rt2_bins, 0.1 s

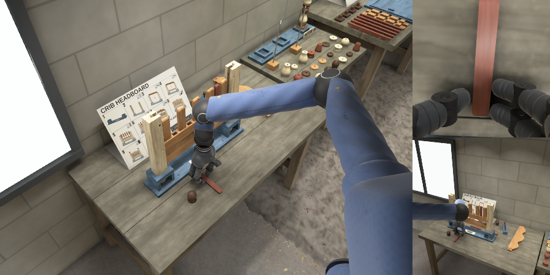R 713 -493 722, 0 1 -100, 11 99 1, 22, tips 0 -24 177, 15 21 178, -15 21 178. Base. Camera 176 164 1889, 42 -53 -74, -78 -63 1

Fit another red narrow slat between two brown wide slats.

0 128 128 127 128 128 128 254 128 132 126 128 124 127 128 124 127 128 128 128
